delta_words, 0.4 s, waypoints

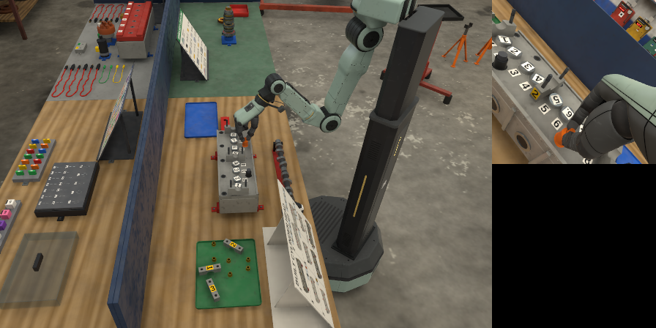R 17 1079 1359, -4 100 -1, -92 -5 -38, 0, tips 21 45 149, 22 68 150, 8 54 76, -13 51 68. Base. Camera 1247, 1 67 74, 100 -2 0

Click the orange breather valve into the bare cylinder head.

R down 23 tipaway 0t499506498i500495498m500499502r500499502 B500500500
